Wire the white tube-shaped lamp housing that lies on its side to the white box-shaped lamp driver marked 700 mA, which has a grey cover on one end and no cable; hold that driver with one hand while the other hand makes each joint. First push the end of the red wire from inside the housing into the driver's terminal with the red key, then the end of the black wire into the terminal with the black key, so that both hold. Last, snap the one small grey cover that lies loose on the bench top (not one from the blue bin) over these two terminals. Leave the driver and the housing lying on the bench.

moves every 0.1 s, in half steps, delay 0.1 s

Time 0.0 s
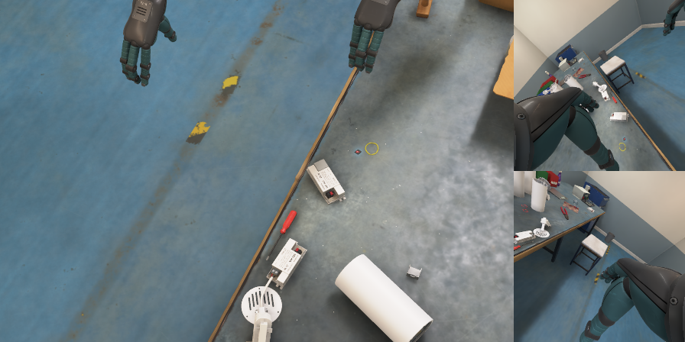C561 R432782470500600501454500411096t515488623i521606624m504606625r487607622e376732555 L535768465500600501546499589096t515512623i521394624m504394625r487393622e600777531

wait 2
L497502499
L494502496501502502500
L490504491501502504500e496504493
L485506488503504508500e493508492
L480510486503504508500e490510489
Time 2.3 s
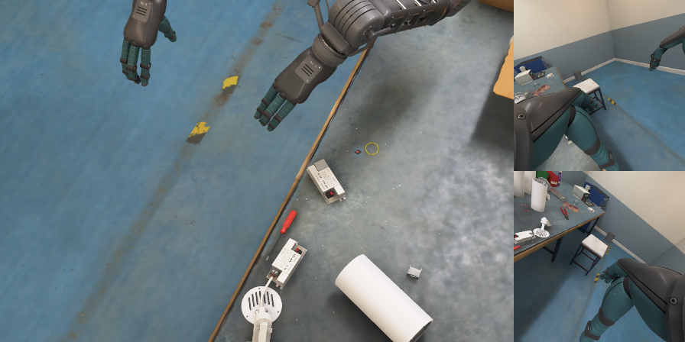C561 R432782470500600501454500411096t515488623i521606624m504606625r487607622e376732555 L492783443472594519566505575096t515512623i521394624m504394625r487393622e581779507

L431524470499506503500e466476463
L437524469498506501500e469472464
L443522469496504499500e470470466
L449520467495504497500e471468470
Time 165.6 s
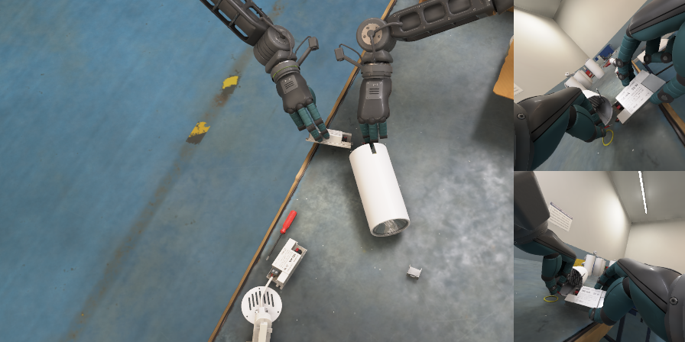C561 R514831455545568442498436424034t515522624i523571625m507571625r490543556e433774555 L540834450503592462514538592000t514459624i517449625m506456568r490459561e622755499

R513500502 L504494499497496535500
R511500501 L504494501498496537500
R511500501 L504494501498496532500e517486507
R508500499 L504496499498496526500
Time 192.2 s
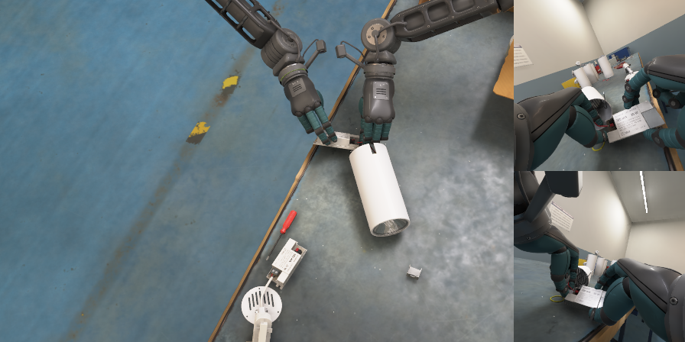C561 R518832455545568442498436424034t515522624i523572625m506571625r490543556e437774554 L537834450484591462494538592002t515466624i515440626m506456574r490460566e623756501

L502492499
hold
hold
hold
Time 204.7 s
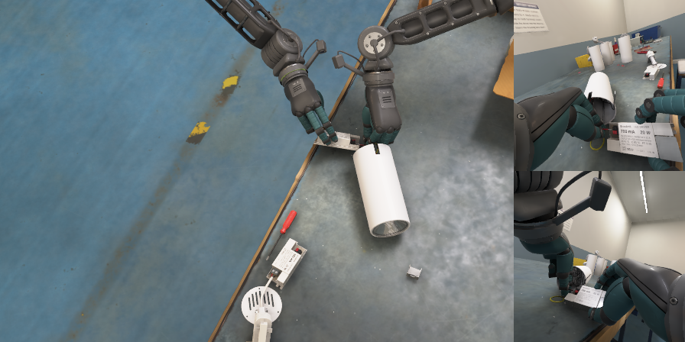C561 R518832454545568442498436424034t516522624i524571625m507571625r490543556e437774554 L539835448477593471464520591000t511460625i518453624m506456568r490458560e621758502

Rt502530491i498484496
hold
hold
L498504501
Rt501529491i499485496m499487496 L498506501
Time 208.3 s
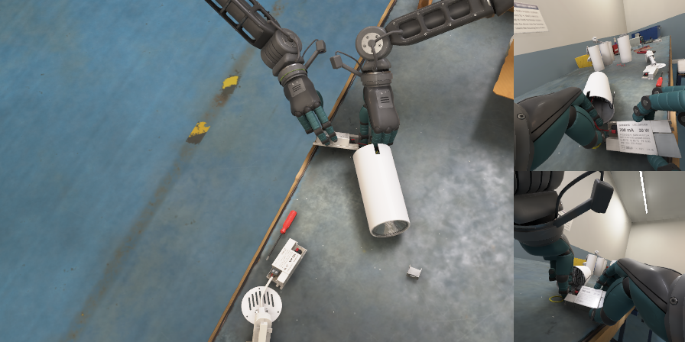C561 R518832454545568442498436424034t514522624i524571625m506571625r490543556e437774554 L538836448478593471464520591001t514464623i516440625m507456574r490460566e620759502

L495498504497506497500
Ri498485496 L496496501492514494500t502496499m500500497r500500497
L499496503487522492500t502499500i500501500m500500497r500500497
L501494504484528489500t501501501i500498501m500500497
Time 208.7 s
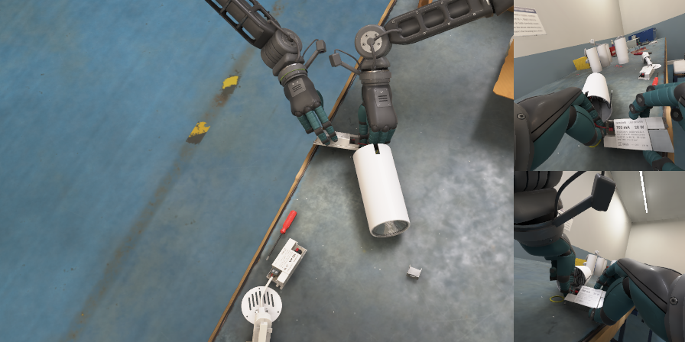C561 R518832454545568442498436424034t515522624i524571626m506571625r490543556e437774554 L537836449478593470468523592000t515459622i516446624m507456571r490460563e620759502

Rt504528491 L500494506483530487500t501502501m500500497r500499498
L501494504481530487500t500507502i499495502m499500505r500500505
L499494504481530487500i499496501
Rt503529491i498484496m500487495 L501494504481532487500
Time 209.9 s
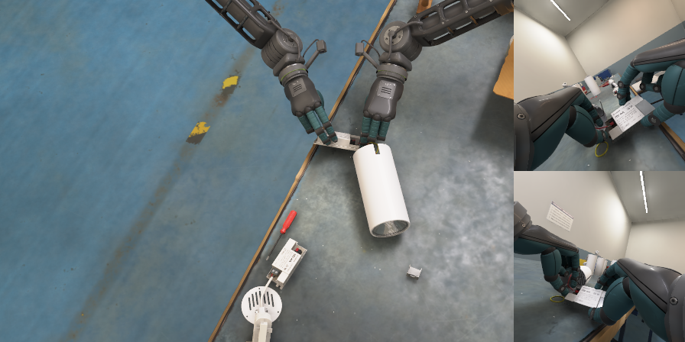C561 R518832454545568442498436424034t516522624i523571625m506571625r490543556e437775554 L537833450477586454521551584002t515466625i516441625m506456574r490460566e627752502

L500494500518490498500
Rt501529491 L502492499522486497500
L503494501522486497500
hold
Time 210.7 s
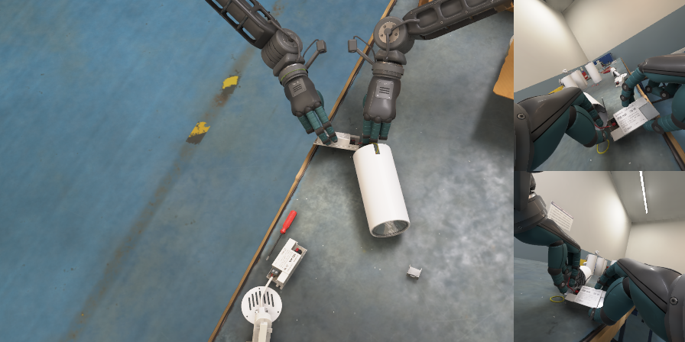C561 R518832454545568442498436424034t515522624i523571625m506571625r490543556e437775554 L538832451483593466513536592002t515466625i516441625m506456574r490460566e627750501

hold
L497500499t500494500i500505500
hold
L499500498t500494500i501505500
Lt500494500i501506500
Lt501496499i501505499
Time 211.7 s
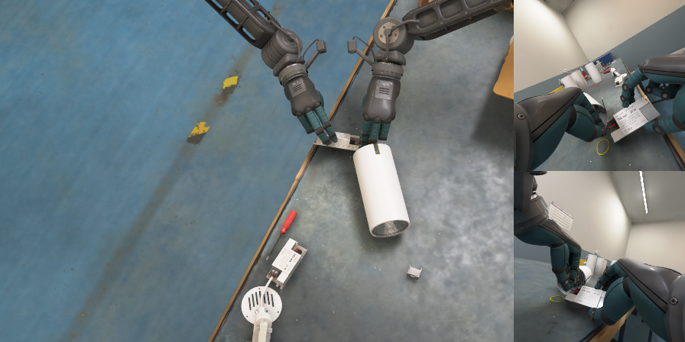C561 R518832454545568442498436424034t515522624i523571625m506571625r490543556e437775554 L537831450483593466513536592000t515458624i517448625m506456572r490460564e627750500

Lm500500497r500500497
Lt500494498m500500497
Li501506498m500500497r500499498
Lt500493498r500499498
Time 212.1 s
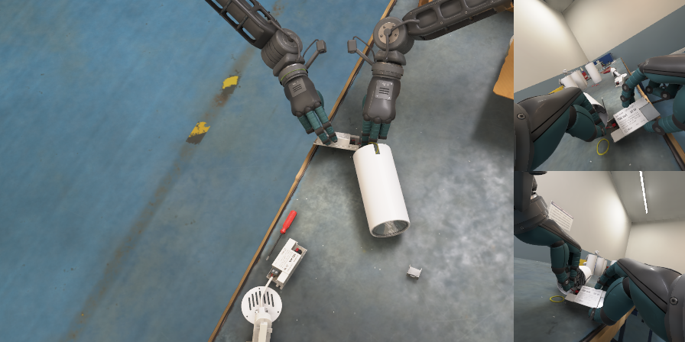C561 R518832454545568442498436424034t515522624i523571625m506571625r490543556e437775554 L537831450483593466513536592000t515459624i517448625m506456569r490460561e627750500

Lm500500498
Lt501494498i501505498m500500499
Lt500499499i500501499m500500503r500501503
Lt500505500i499496500m500500506r500501506
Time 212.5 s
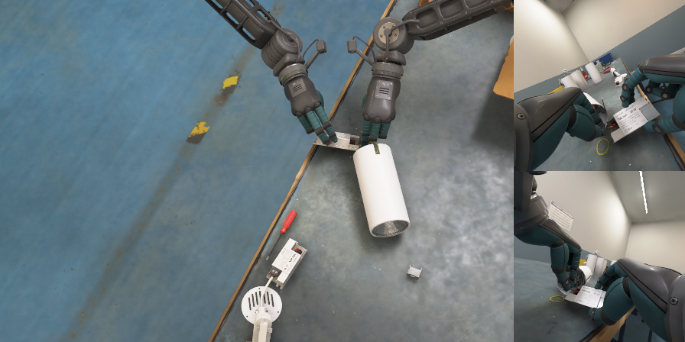C561 R518832454545568442498436424034t515522624i523571625m506571625r490543556e437775554 L537831450483593466513536592000t515458624i517448626m506456566r490459559e627750500

Lt500506500i499494500m500499505
Lt500506500i499494500m500499503r500500504
Lm500500502
Li500499500
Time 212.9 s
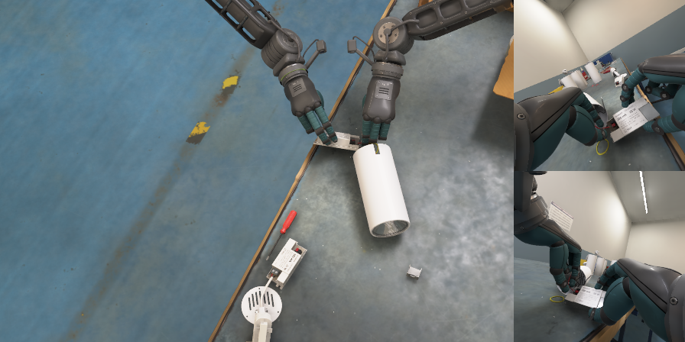C561 R518832454545568442498436424034t515522624i523571625m506571625r490543556e437775554 L537832450483593466513536592000t515464624i516442625m506455572r490460565e627750500

hold
Rt500529491 Lm500501501
L499502498
L499504498m500500501
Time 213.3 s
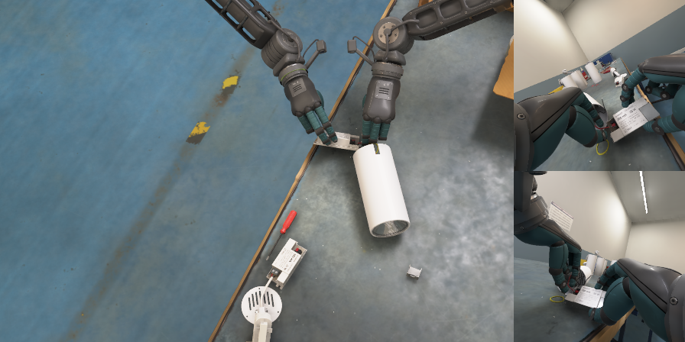C561 R518832454545568442498436424034t515522624i523571625m506571625r490543556e437775554 L537832450483593466513536592001t515465624i516442625m506456574r490460566e627750500

hold
hold
Lt500495500i500504500
hold
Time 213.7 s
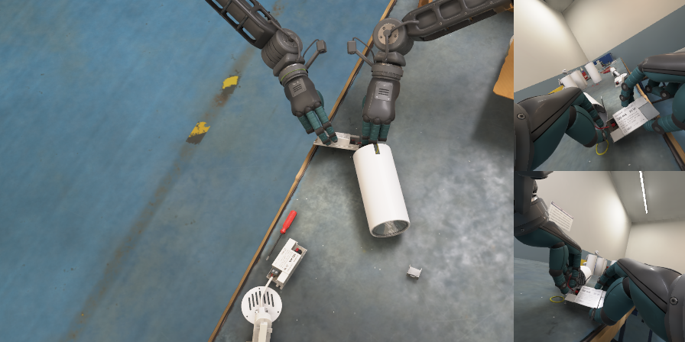C561 R518832454545568442498435424034t514522624i523571625m506571625r490543556e437775554 L537832450483593466513536592000t515465624i516442625m506456574r490460566e627751500

Li500504500
Lt500496500i501505500
Lt500496500
Lt500495500i501506499
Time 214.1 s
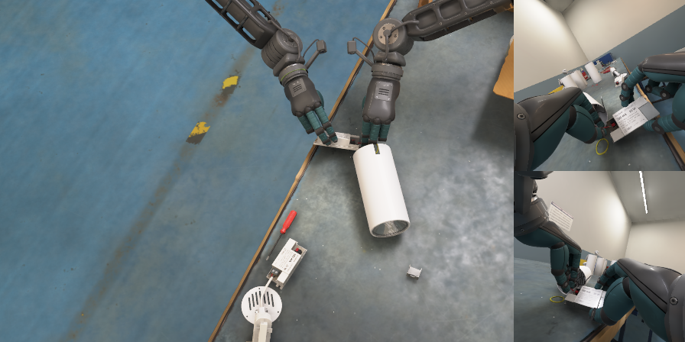C561 R518832454545568442498435424034t514522624i523571625m506571625r490543556e437775554 L537832450483593466513536592000t515460625i516446626m506456574r490460566e627751500

Lt500496499
Lt501492497i501510497m500500497r500500498
Lt501491497r500500497
Rt502528491 Lm500500497
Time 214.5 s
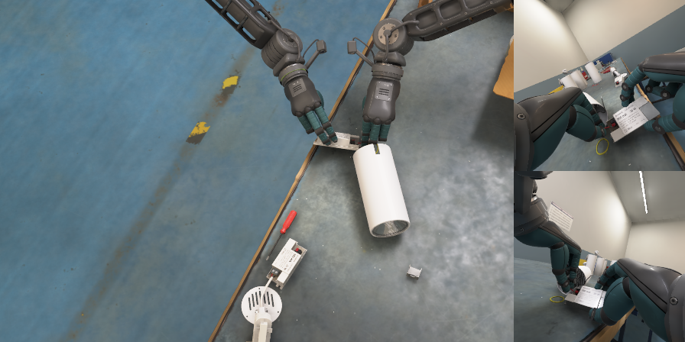C561 R518832454545568442498436424034t514522624i523571625m506571625r490543556e437775554 L537832450483593466513536592000t514459625i517449626m506456572r490459564e627751500

Lt501493498i501507498m500500497r500500497
Lt501493498i501507498m500500497r500500497
Lt502492497i502508497m500500497
Rt503529491i499484496 L498502501503496501500t502490497i502510497m500500497r500500497
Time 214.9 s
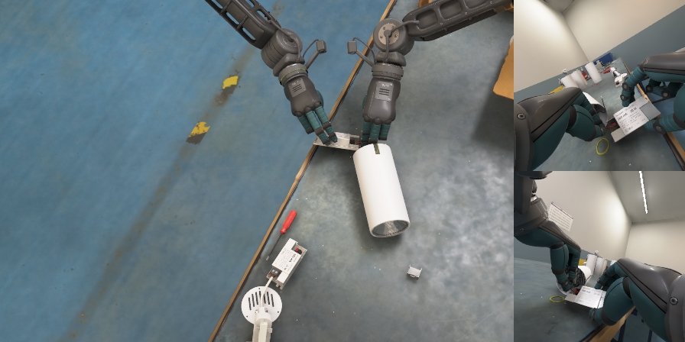C561 R518832454545568442498436424034t514522624i523571625m506571625r490543556e437775554 L538832450483593466513536592000t514458624i517450625m506456569r490459561e627751500

L498504501506486504500t502489497i502511496m500500497
L498506501509478508500t502489496i501512495m500500497r500499497
L500506500511472507500t503488496i502513495m500500497
L500506500513470506500t503487496m500500497
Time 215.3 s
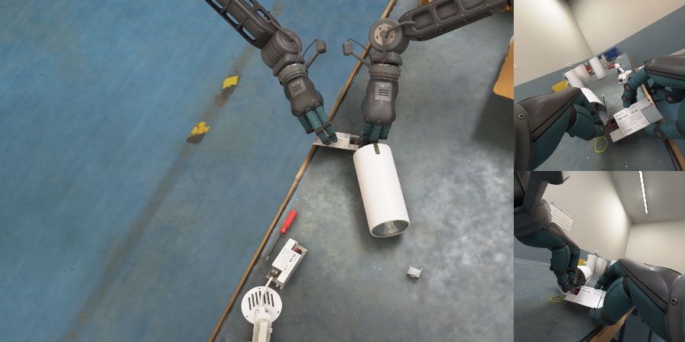C561 R518832454545568442498436424034t515522624i523571625m506571625r490543556e437775554 L537833450484594469500532595000t512458624i517452625m506456565r490459557e625753501

L500506500513470506500m500499498r500499499
L500508500511474507500
L500506500508478506500m500499499e484512495
L501506502506484504500r499499499
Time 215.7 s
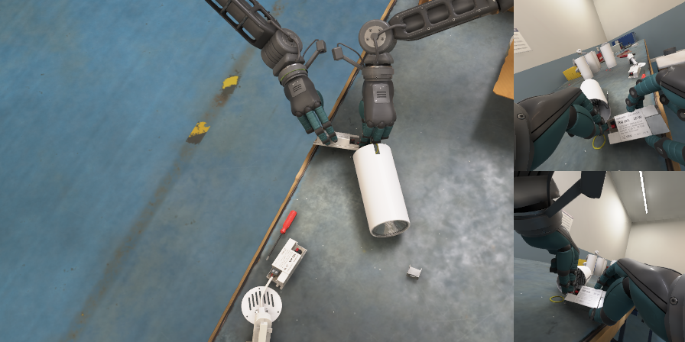C561 R518832454545568442498436424034t515522624i523571625m506571625r490543556e437775554 L537834450485595472483525595000t511454624i522454624m506455563r490458557e622756501

Lt504491497i497507496
L501502502502498499500t505490497i498508496
Lt505491498
Lt507495499i500505498
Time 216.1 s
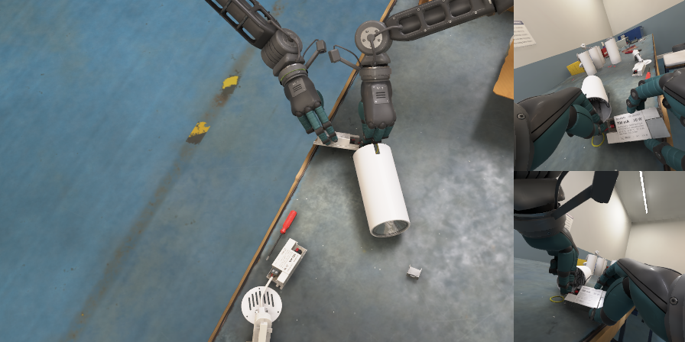C561 R518832454545568442498435424034t515522624i523571625m506571625r490543556e437775554 L537834450486595474478523595000t509453623i519454624m506455563r489457556e621757500

Lt507497500i499503499m500501502r501501502
Lt506496499m500501503
Lr500501503
Lm500501503
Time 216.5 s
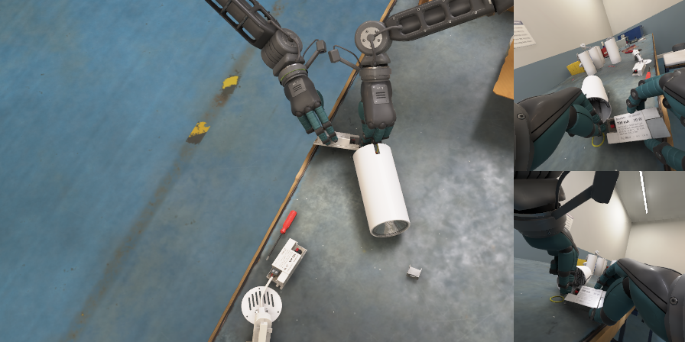C561 R518832454545568442498436424034t515522624i523571625m506571625r490543556e437775554 L537834450486595474478523595000t508455624i518454624m506455565r490458558e621757500

Lt507494499i500505498m500500501r500500501
Lt508493498i501506497
Lt507501501i499495502m500500499r500500499
Lt507502501m500501503r500501502
Lt508495498i500502499
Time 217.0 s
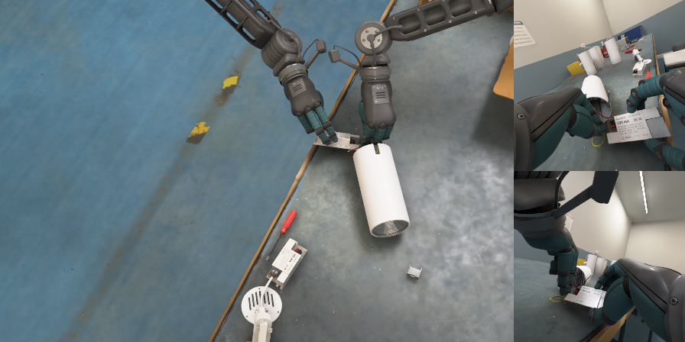C561 R518832454545568442498436424034t515522624i523571625m506571625r490543556e437775554 L537834450486595474478523595000t508455624i518453624m506456566r490458559e621757500

Lt507501501i499497501m500501505r500501504
Lt507501501m500500505r500501504
Lt507502501i500494502m500500504r500501504
Lt506501500m500500503
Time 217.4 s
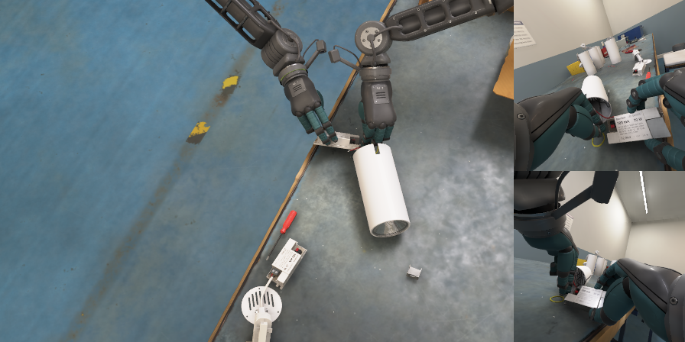C561 R518832454545568442498436424034t515522624i523571625m506571625r490543556e437775554 L537834450486595474478523595000t508456624i517453624m506457571r490460563e621757500

Lt506502500i500495501m500500502r500500502
hold
Li500495502
hold
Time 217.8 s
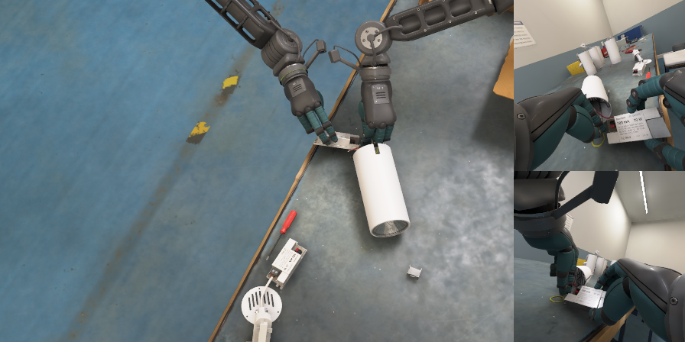C561 R518832454545568442498436424034t515522624i523571625m506571625r490543556e437775554 L537834450486595474478523595000t508457623i518454624m506457574r490460565e621757500

hold
Lt505497499i501499500
L501498502499502498500t504498499i501499500m500500499r500500499
Rt504528491 L499490504501506491500t504502500i501495501
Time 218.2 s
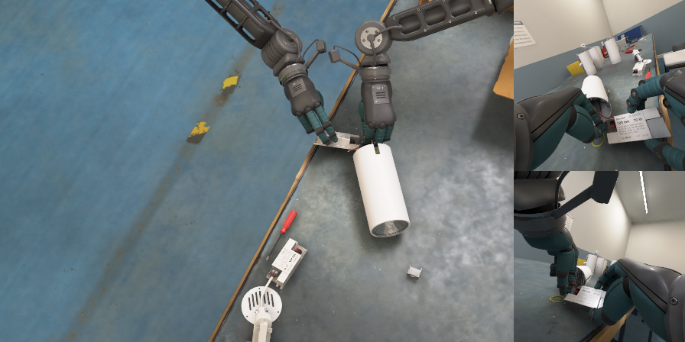C561 R518832454545568442498436424034t515522624i523571625m506571625r490543556e437775554 L538834450486595474478523595000t509456622i519453624m506457574r490460565e621757500

R498500501 L500480506501512485500t504509501i500489502m500500501r500500501
R494498500 L501474508503518478500t504513501i499485502r500500501
R490494501 L503476509504522473500
R484494501 L504484505503524472500t501505501
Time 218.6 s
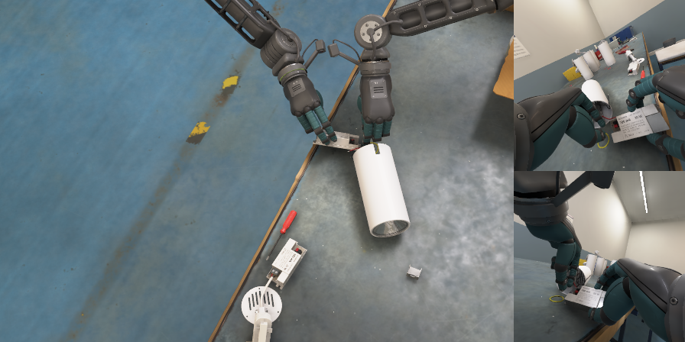C561 R517832455545568442498436424034t516522624i523571625m506571625r490543556e436774555 L538830452497597476492524597003t513467623i519440626m506457574r490460566e622754498

R480494503 L504492499503524472500i499499500
R478494503t503529491 L505500496503524472500
R478494503 L507502496504524469500t501499500i498501500
R477496501 L508502497504524469500
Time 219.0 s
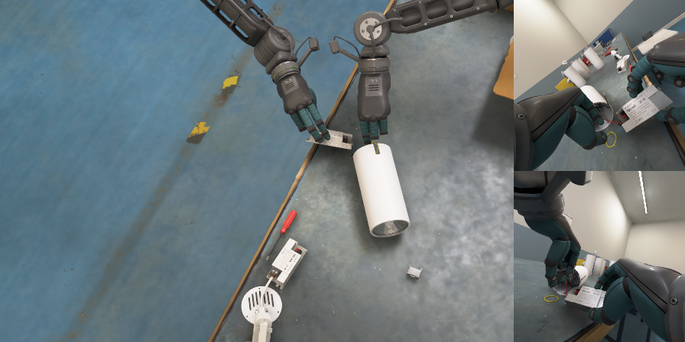C561 R513831455545568442498436423034t516522624i523571625m506571625r490543556e432774556 L540829452512597477514521597005t513468624i518438626m506457574r490460566e621752496

R480496503e481492500 L506500498504522473500t501499500
R482496502 L506502498502518480500i498501499
R488498502 L504502499501512485500i499501499
hold
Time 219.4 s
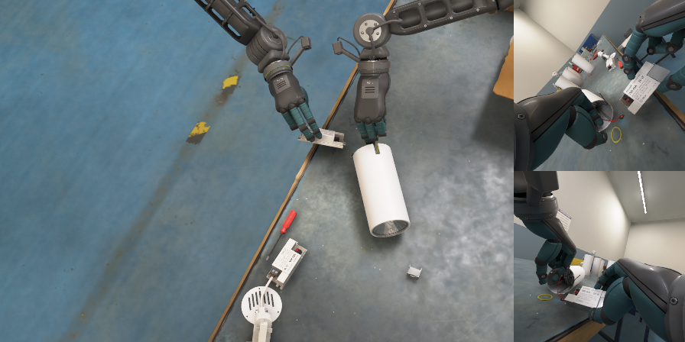C561 R509830456545568442498436424034t516522624i523571625m506571625r490543556e429773556 L542829451524594476529516594004t514467624i516440625m506457574r490460566e621751495

L500500500
hold
Lt501500500
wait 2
L496502501493504498500
L491504503485508494500
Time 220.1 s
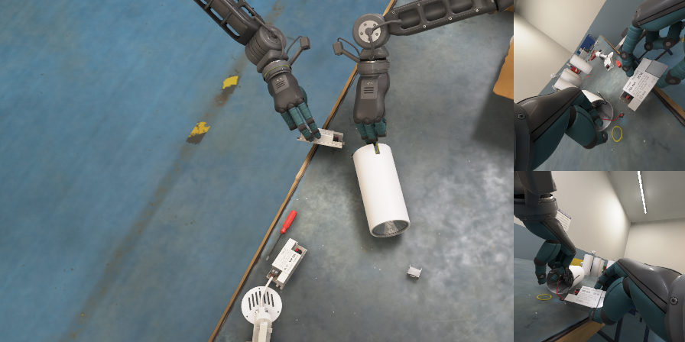C561 R509830456545568442498436424034t516522624i523571625m506571625r490543556e429773556 L542829451525594476530516594003t515467624i516440625m506457575r490460566e621752495

L487506506475512489500e483516499
L484506508470512487500
Rt502529491 L483508506468514487500
L483510506468514487500
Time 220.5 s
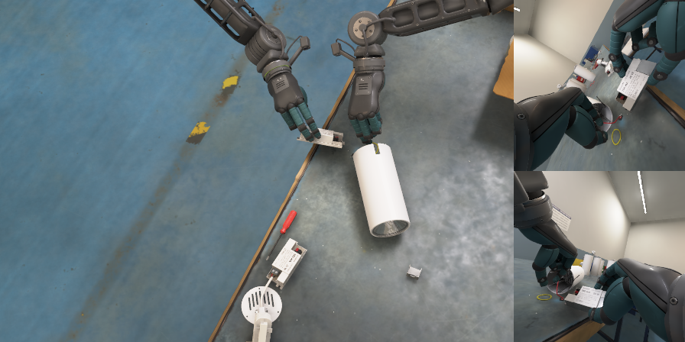C561 R509830456545568442498436424034t516522624i523571625m506571625r490543556e429772556 L539830451529586458539529587003t515467624i516440625m506457575r490460566e617756495

L489514499466516486500
L493518492468514487500
L498518488473512490500
L499514490483508493500
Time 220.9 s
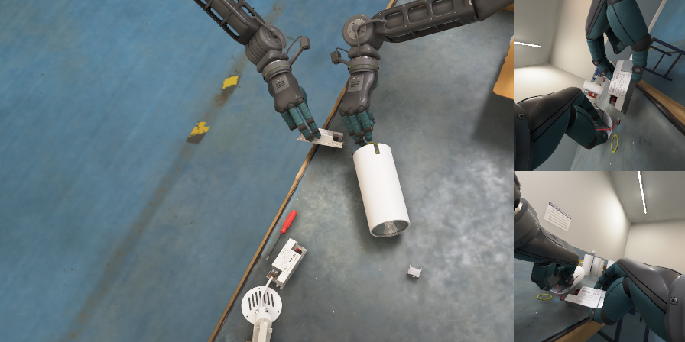C561 R509830456545568442498436424034t515522624i523571625m506571625r490543556e429772556 L537832450530572438551543575003t515467624i516440625m506457575r490460566e613760496

L502510493491504497500
hold
hold
hold
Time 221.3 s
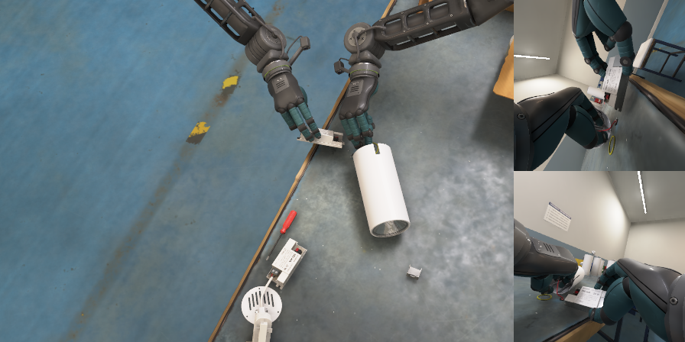C561 R509830456545568442498436424034t515522624i523571625m506571625r490543556e429772556 L537834449530567432554547570003t515467624i516440625m506457575r490460566e612761497

L501504496
L502506489
L506510485
L506508485
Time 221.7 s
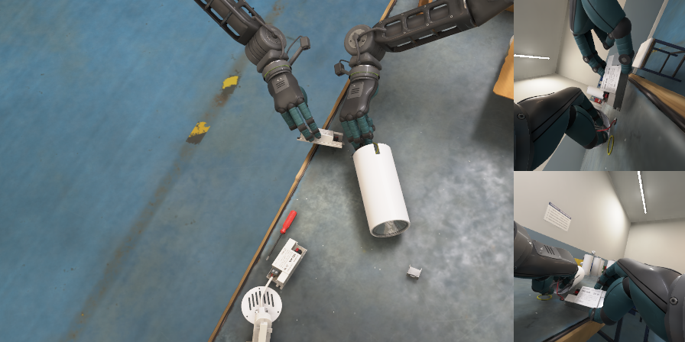C561 R509830456545568442498436424034t515522624i523571625m506571625r490543556e429772556 L537835447530568432554547570003t515467624i516440625m506457575r490460566e612761497

L504506492
hold
hold
hold
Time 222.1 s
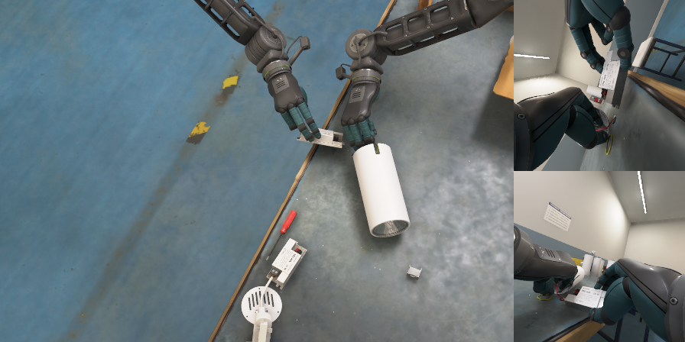C561 R509830456545568442498436424034t515522624i523571625m506571625r490543556e429772556 L538836446530567432553547570003t515467624i516440625m506457575r490460566e612761497

hold
Lt500501500i500499500
L501502497
Lt500496500i500503500
Lt500496500
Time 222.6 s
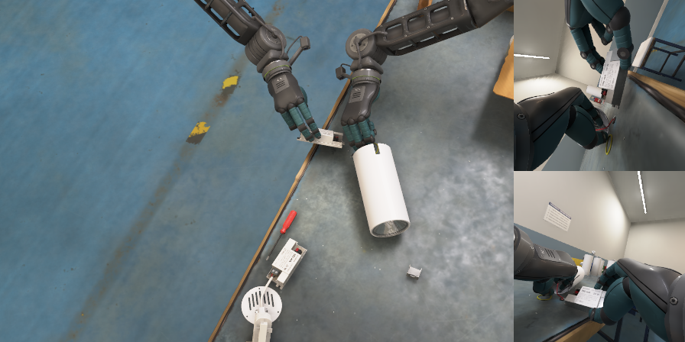C561 R509830456545568442498436424034t515522624i523571625m506571625r490543556e429772556 L538836446530568432553547570004t515468624i516439625m506457575r490460566e612761497

hold
Lt500496500i500504500
hold
Lt500497500i501504500
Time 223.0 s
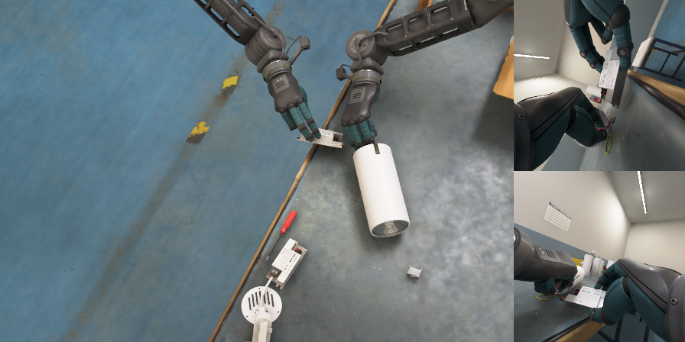C561 R509830456545568442498436424034t515522624i523571625m506571625r490543556e429772556 L538836446530568432553547570000t515463624i516444625m506457575r490460566e612761497

Lt500497500i501504500
Lt500496500i501504500
Li500505499
Lt499495500i500505499
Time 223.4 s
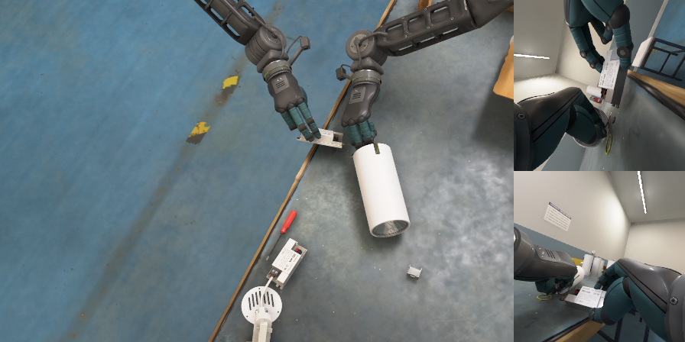C561 R509830456545568442498436424034t515522624i523571625m506571625r490543556e429772556 L538836446530568432553547570000t515460625i517447626m506457575r490460566e612761497

Lt500494500i501505499
hold
Li500503499
Lt500496498i500505498m500500498r500500499
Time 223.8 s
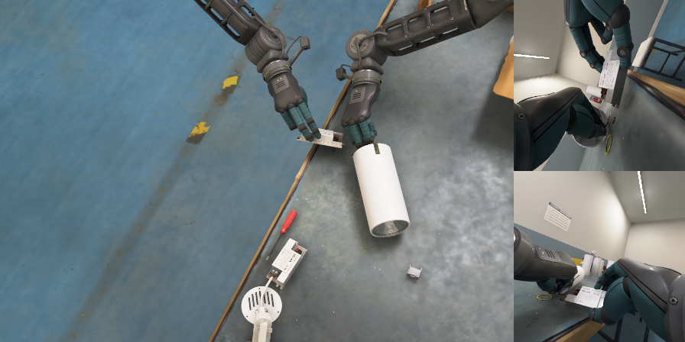C561 R509830456545568442498436424034t515522624i523571625m506571625r490543556e429772556 L538836446530568432553547570000t515458626i517448626m506457575r490460566e612761497

Lt500494498i501507498m500500497r500500498
Lr500500497
Lm500500498
hold
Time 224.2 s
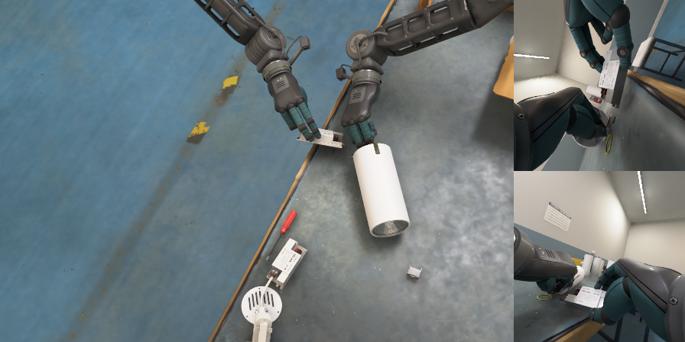C561 R509830456545568442498436424034t515522624i523571625m506571625r490543556e429772556 L538836446530568432553547570000t515459626i517449625m506457572r490460564e612761497

Lm500500499r500499499
hold
L501498502503500501500m500500499
L500494506506498504500
L501488510512496511500
